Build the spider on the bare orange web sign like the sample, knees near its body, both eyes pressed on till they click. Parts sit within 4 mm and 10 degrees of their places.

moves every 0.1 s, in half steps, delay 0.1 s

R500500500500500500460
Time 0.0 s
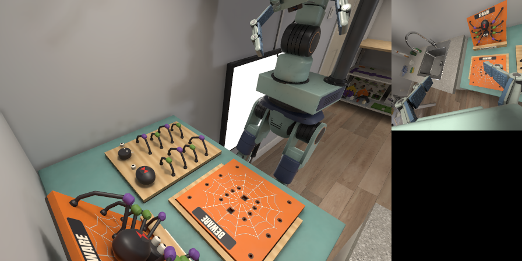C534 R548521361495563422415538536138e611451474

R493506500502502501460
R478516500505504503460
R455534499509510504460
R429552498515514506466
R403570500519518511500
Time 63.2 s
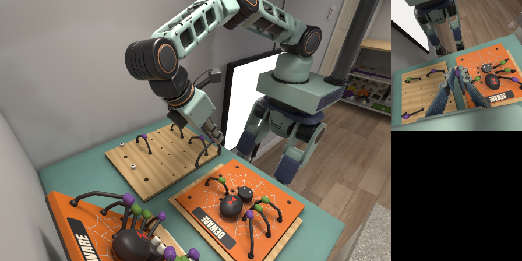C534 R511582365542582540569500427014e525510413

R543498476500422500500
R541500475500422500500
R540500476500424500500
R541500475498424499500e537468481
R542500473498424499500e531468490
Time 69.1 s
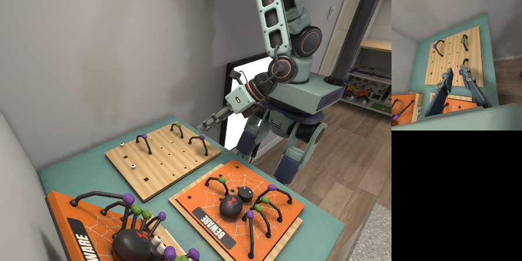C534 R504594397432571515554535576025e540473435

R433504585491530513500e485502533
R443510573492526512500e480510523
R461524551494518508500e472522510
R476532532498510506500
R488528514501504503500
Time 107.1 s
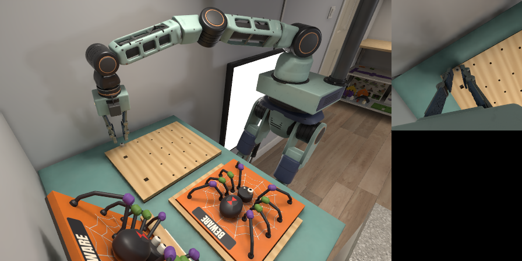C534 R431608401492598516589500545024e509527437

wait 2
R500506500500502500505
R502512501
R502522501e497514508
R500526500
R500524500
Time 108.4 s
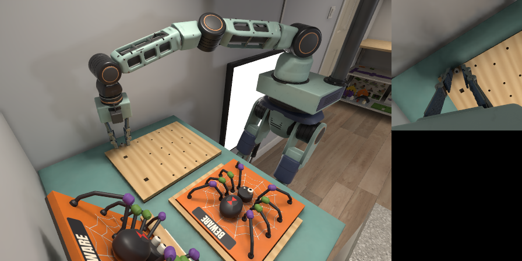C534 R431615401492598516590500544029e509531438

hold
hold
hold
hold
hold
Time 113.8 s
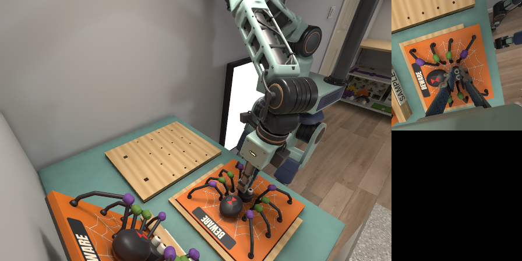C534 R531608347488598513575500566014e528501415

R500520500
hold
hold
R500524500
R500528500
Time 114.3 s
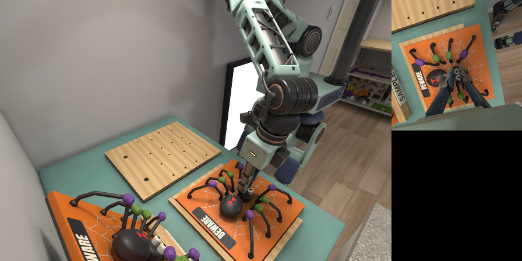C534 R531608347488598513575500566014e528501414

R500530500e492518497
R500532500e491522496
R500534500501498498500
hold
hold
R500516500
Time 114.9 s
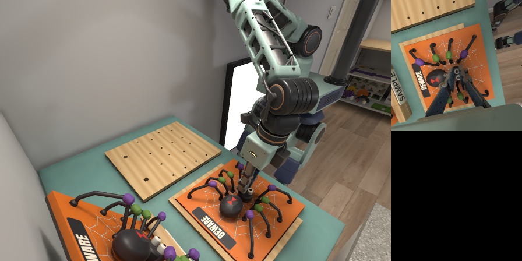C534 R531609347488598513575501566013e528502414

R500502500
R500500500
hold
R500500500
hold
R500500500500500500510
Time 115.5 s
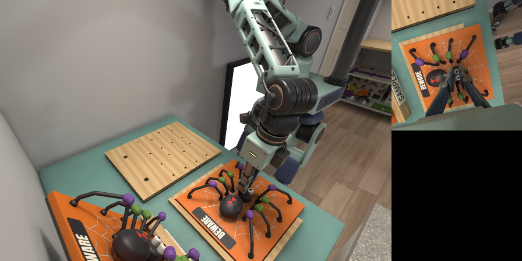C534 R531609347488598513575500567013e528501415

hold
hold
hold
R500500500
R500490500
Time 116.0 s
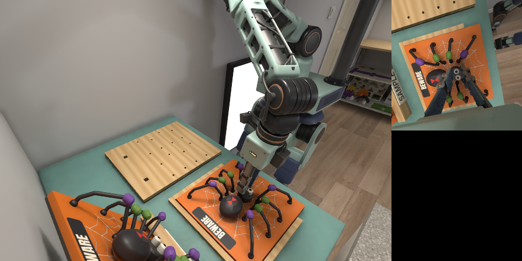C534 R531608347488598513575500567024e528501415

R500478500
R500456500
R498436499
R498432499e508472517
R500438500e506478516
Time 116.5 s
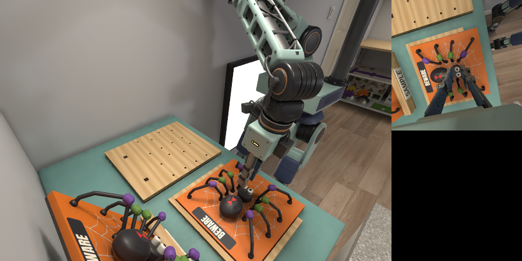C534 R531599347488598513575500566024e529496417

R499466502
R500488500
hold
hold
R500498500503496502540
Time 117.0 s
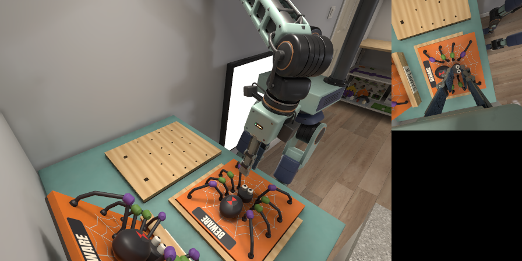C534 R531591346489598513575500566024e530493419

R500492500506492506540
R498486499511484512540
R496478499515474517540
R497472498518466524540
R497466498521460529540
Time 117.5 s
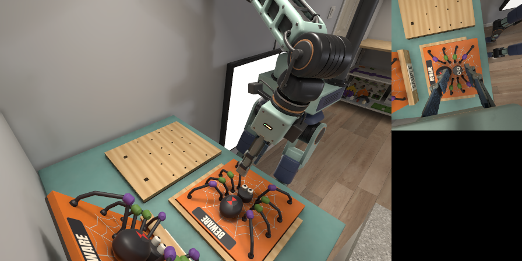C534 R531588346479596519566500575055e534491415

R497464498522458535540
R495464497519458537540e541478475
R495462497513458538540e538474487
R495464497510460536527e536472493
R497468498509464533500e533474498
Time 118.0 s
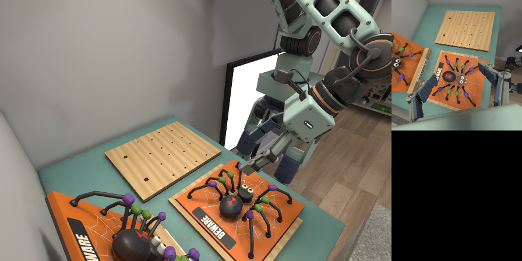C534 R530578346443580519533501594125e545485408

R497474498506472526500e526480501
R497482498502480518500e518486502
R498490499500488510500
R501496498501494506500
hold
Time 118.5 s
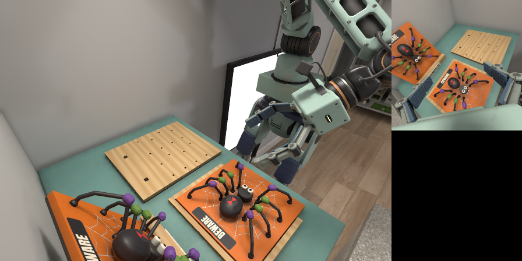C534 R529572345424565507509500600138e551480408

R500500500
hold
hold
hold
hold
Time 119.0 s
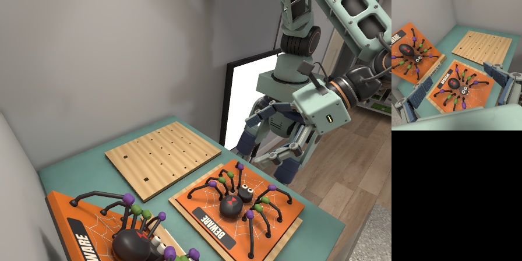C534 R529571345423564506508500600138e552480408

hold
hold
hold
hold
hold
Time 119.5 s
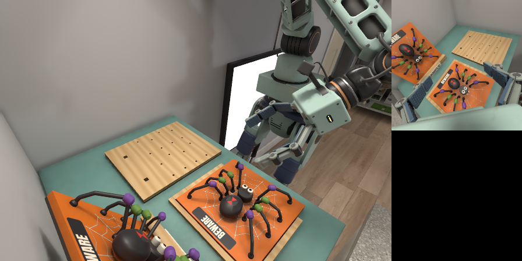C534 R529571345423564506508500600138e552480408

hold
hold
hold
hold
hold
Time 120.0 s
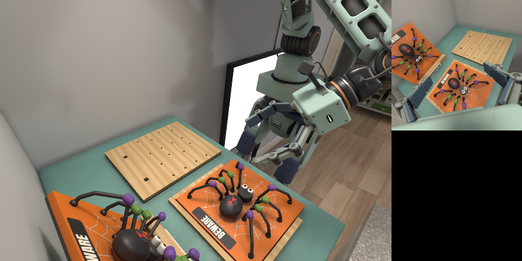C534 R529571345423564506508500600138e552480408

done
